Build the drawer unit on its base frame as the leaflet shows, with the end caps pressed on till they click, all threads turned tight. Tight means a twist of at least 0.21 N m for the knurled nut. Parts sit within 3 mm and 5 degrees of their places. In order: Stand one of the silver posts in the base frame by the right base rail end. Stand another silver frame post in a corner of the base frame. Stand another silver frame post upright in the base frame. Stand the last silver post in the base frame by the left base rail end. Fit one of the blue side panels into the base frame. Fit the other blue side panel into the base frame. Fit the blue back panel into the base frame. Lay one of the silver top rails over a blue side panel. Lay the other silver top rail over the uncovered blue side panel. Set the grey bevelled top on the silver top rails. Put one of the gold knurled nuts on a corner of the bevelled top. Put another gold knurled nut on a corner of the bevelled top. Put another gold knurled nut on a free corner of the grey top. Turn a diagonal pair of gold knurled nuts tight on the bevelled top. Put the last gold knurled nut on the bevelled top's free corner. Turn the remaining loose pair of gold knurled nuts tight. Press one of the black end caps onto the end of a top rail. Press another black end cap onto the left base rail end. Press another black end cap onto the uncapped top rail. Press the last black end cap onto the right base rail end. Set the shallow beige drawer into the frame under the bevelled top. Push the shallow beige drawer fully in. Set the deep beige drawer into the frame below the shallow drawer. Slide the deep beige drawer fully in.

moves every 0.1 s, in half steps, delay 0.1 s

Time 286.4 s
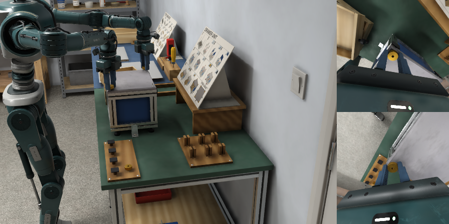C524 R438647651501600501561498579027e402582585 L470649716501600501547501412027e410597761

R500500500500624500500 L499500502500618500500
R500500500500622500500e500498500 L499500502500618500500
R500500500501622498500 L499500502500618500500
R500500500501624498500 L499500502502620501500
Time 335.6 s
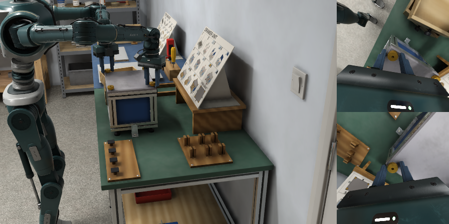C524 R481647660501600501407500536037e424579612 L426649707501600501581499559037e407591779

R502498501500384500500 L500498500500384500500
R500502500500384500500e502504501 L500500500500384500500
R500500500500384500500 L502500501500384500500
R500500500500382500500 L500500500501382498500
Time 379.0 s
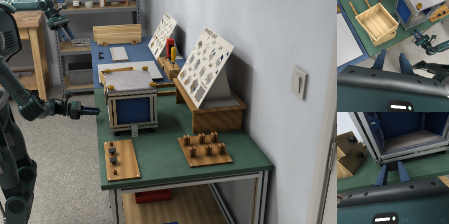C524 R415693694597514518518501402029e363654616 L370624769556577471452502412037e266585802

R529504537500500486500
R526502512499500494500
hold
hold
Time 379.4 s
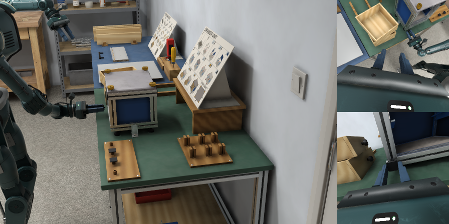C524 R419694705598500518518501402029e360654631 L370624769556577471452502412037e266585802

hold
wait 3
R502500501
hold
hold
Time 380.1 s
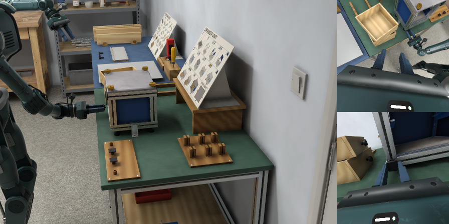C524 R419694705598500518518500402029e361654631 L370624769556577471452502412037e266585802

hold
R503502499
R507502500
R511500502
R512498503
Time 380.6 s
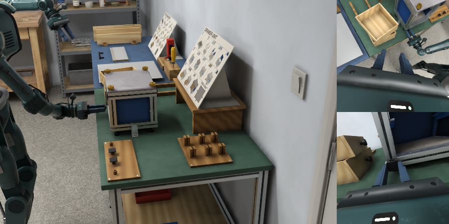C524 R420694705598500518518500402029e361654631 L370624769556577471452502412037e266585802

R512500503
R511500502
R500500500
hold
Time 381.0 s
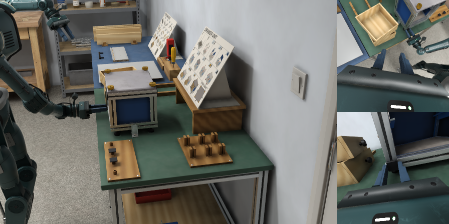C524 R422694705598500518518500402029e361654632 L370624769556577471452502412037e266585802

hold
hold
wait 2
R498502499
R495502497
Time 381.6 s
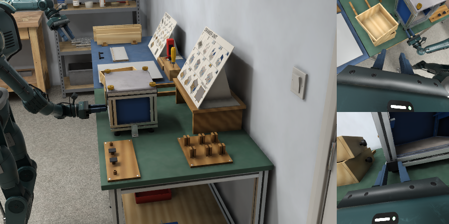C524 R421694705598500518518500402029e361654632 L370624769556577471452502412037e266585802

hold
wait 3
R499498502
hold
hold
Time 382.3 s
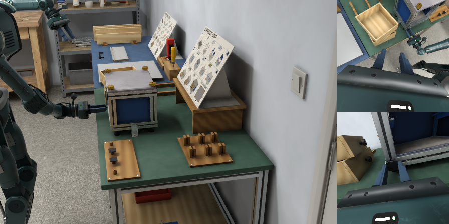C524 R421694705598500518518500402029e361654631 L370624769556577471452502412037e266585802

hold
R502500501
R506500502
R509500501499500497500
R511500502
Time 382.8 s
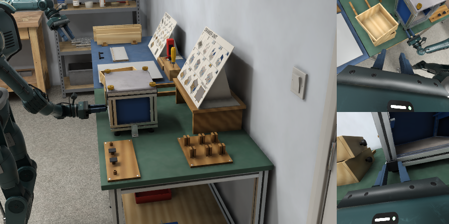C524 R421694705598500518518500402029e361654632 L370624769556577471452502412037e266585802

R508500503
hold
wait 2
R504500500
R509500501
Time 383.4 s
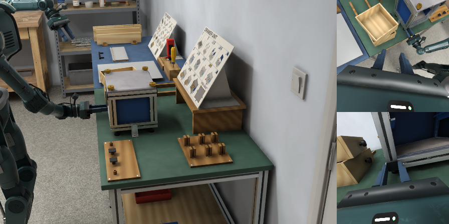C524 R423694705598499518518500402029e361653633 L370624769556577471452502412037e266585802

R515500502
R519500503
R523500505
R526500504
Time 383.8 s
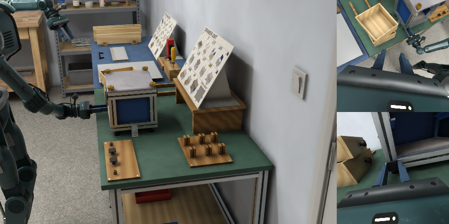C524 R423694705598499518518500402029e361653633 L370623769556577471452502412037e266585802

hold
hold
R526500504
hold
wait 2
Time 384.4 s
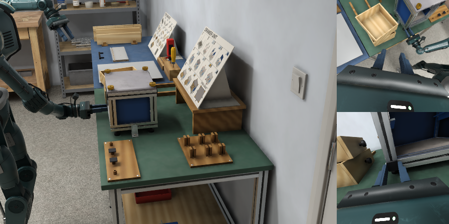C524 R423694705598499518518500402029e361653633 L370623769556577471452502412037e266585802

R500502500
R498500499
R497500501
hold
hold
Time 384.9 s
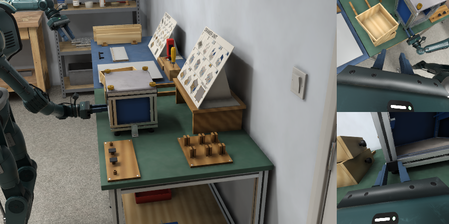C524 R423694705598499518518500402029e361654633 L370624769556577471452502412037e266585802

hold
hold
hold
R497500501500498500512
hold
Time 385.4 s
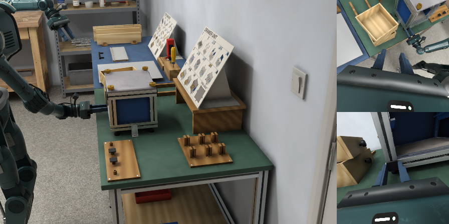C524 R423694705598499518518500402029e361654633 L370624769556577471452502412037e266585802

hold
hold
R492500495499500502500
R475500484500500504500
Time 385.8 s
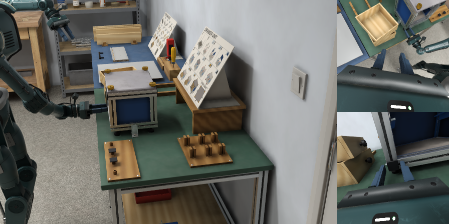C524 R423694705598499519519500402041e361654632 L370624769556577471452502412037e266585802

R469500455498500515500
R480500419492502531500e519496391
R492498389489502543500e527480363
R496496375491500549500e523464354
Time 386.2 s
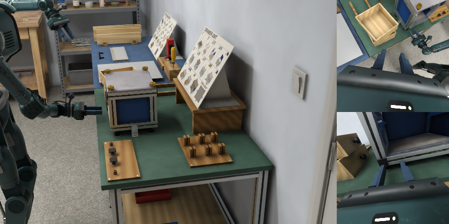C524 R418694694597515518519500402041e362654619 L370624769556577471452502412037e266585802

R495496369491500551500e516450354
R495496369489500552500e511438365
R497496370489500552500e508424375
R500494368489500552500e504412384
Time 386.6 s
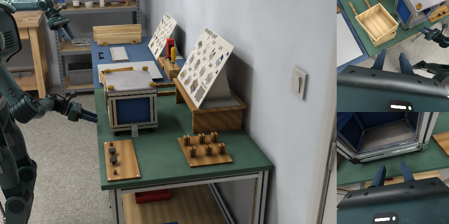C524 R416692667585550517519500402041e366645590 L370624769556577471452502412037e266585802

R514494372488500554500e505404399
R536494379488500554500e508402420
R555494386489502555500e510408443
R563492388489502555500e513418464
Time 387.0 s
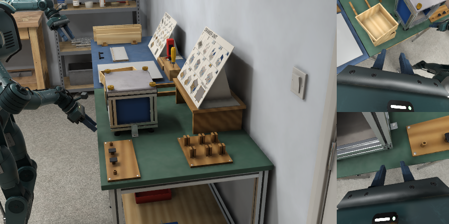C524 R420691642561578512520500402041e367626568 L370624769556577471452502412037e266585802

R564490391490502553500
R563488393490502553500
R561488396489500552500
R554488406491500549500
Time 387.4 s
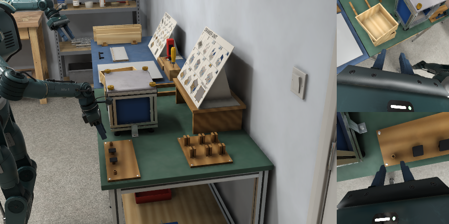C524 R434688619528596506518500402041e370612563 L370624769556577471452502412037e266585802

R544490423493500541500
R531490444495500530500
R517494466497498517500
R507498485
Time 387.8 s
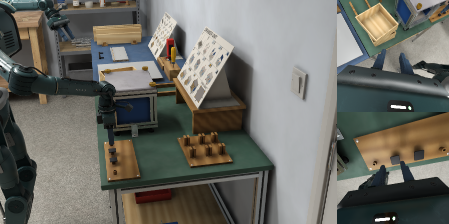C524 R442686604502600502519502402041e377610569 L370624769556577471452502412037e266585802

hold
hold
hold
R498522499
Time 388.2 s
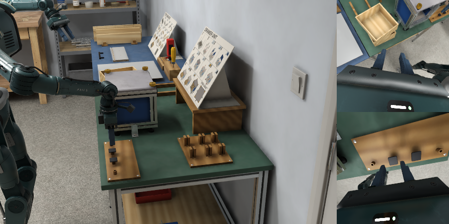C524 R442686603502600502519501402041e377610570 L370624769556577471452502412037e266585802

R497542498499502502500
R497550501
R500544500
R500528500
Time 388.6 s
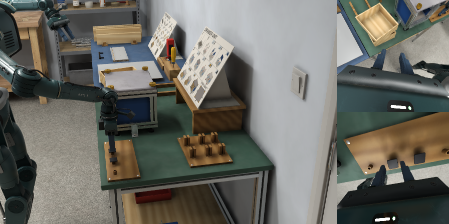C524 R442694603500600501518501402041e378613572 L370624769556577471452502412037e266585802

hold
hold
hold
R500500500500500500460
hold
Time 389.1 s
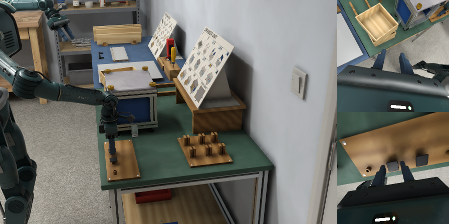C524 R442696603501600501518501402041e378614574 L370624769556577471452502412037e266585802

hold
hold
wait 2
R499488502501500498500
R497470505e495482485
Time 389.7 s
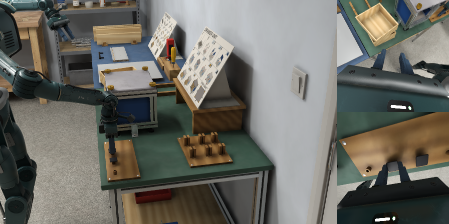C524 R442696603501600501518501402029e378614574 L370624769556577471452502412037e266585802

R485458524502500489500e486474470
R469460554504500474500e471476456
R452464576507500462500
R442468591511500457500
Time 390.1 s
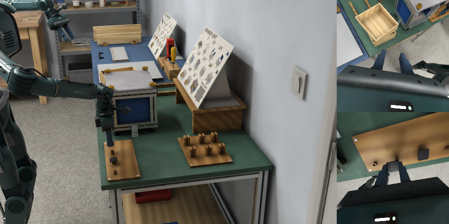C524 R439689609510599502518500402029e375610568 L370624769556577471452502412037e266585802

R440468599510500454500
R438468603511500453500
R438466603511498453500
R439464601511498453500
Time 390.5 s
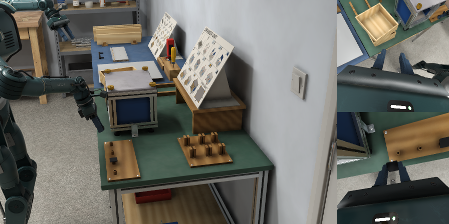C524 R427683628541591508518500402029e368611562 L370624769556577471452502412037e266585802

R445462602512500451500e510554537
R453460608512500451500e520564558
R471458614510500450500e525576580
R489456618510500450500e527578600
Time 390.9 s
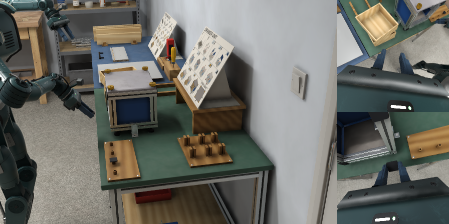C524 R415675650569571514519501402029e370621569 L370624769556577471452502412037e266585802

R503458620510500450500e525570610
R506456622510500450500e522558618
R504456621510500450500e517548619
R503456620509500451500e510538622
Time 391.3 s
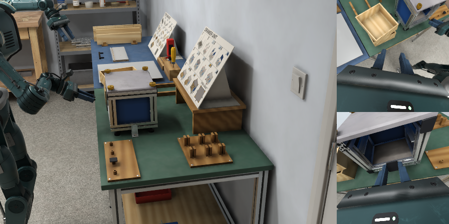C524 R414667674589542517519501402029e375636591 L370624769556577471452502412037e266585802

R503458615510500454500e505526616
R504460606509498459500e501514607
R510470582506498468500e501504581
R522482552503498481500
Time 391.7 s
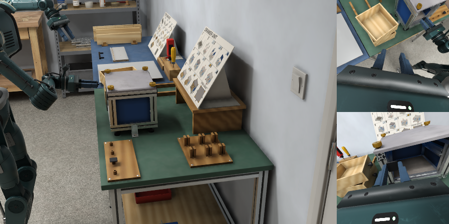C524 R415658698598510518518501402029e377642615 L370624769556577471452502412037e266585802

R524492522
R515498507501500498500
hold
hold
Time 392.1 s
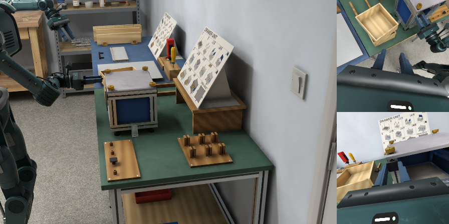C524 R419656705598501519519501402029e377642622 L370624769556577471452502412037e266585802

hold
R503500499
R506502499
R509502501
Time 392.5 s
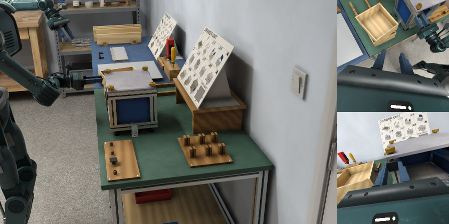C524 R419656705598501519519501402029e377642622 L370624769556577471452502412037e266585802

R509500501
R511498502
R511500502
R509500501
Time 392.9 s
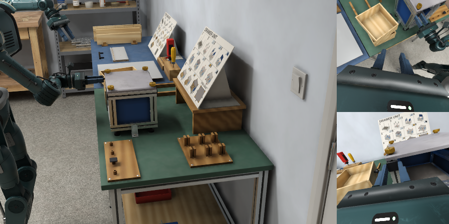C524 R421656705598501519519501402029e377641622 L370624769556577471452502412037e266585802

R508500503
R511500502
hold
hold
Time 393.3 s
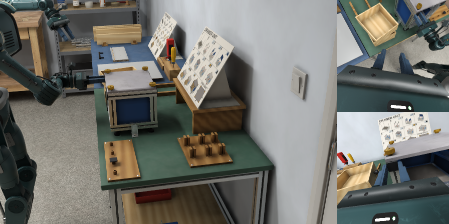C524 R423656706598501519519501402029e378641622 L370624769556577471452502412037e266585802

hold
R502502501
R508502503
R514502504
R518502505
R521502504
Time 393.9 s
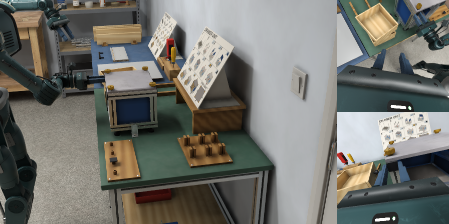C524 R423656706598500519519501402029e378641622 L370623769556577471452502412037e266585802

R523502505
R526502504
hold
hold
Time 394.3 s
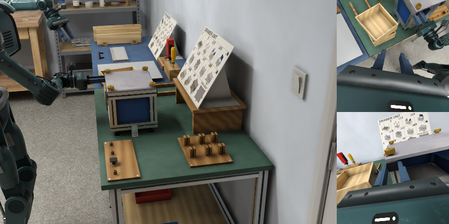C524 R423656706598500519519501402029e378641623 L369623769556577471452502412037e266585802

R526502504
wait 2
R502502501
R498502499
hold
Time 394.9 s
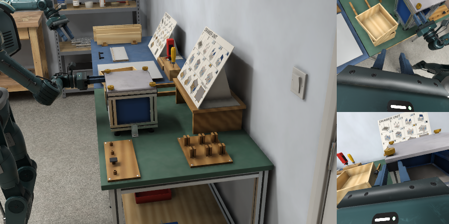C524 R423656706598500519519501402029e378641622 L370623769556577471452502412037e266585802

hold
hold
hold
R498502499499500502512
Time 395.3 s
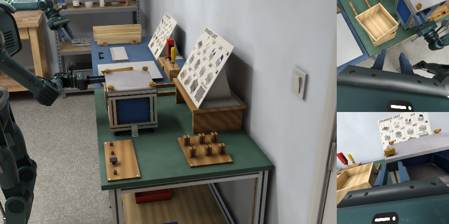C524 R423656706598500519519501402029e377641622 L370624769556577471452502412037e266585802

hold
hold
hold
R498500499
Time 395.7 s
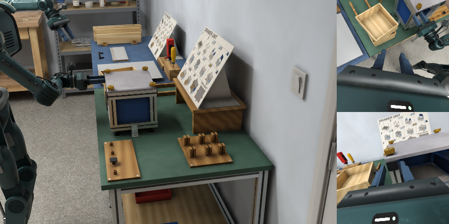C524 R423656705598501519519501402041e377641622 L370624769556577471452502412037e266585802

R482500491
R470504476498500506500
R473514445497500517500e499500445
R489522413494500529500e503490412
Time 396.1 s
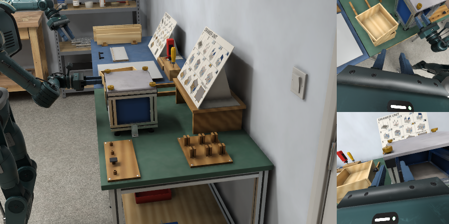C524 R419657702598504519519500402041e377642620 L370624769556577471452502412037e266585802

R498530390492500535500e501480390
R499532381492500540500e495472381
R499532379492500542500e489462379
R497532377492502542500e481452380
